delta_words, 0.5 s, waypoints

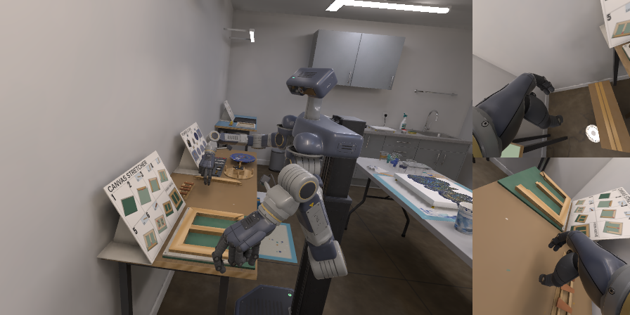R -98 543 1254, -1 100 -1, -10 -1 -99, 65, tips 15 7 125, 23 86 125, 6 87 125, -10 41 66, -21 39 60. L 41 413 485, -1 100 0, 95 1 32, 58, tips 15 -10 125, 23 -83 125, 7 -83 125, -10 -40 66, -22 -39 59. Base. Camera 626, 3 31 95, 100 -9 0

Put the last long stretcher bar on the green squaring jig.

R right 6 down 17 away 173 cw 1 open 1t500500500i500500500m500500500r500500500l500501499 L right 0 tipaway 0 open 1t500500500i500500500m500500500r500500500l500500500 B500500500
